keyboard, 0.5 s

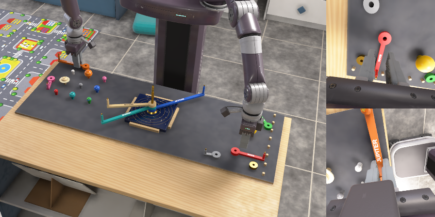R -328 1122 1535, 0 100 0, 31 0 95, 11. L 337 1074 1040, 0 100 0, 28 0 96, 25. Base. Camera 1156, 3 67 75, 100 -5 0

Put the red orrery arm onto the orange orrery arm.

R> d55 r54 s42 e1 x11
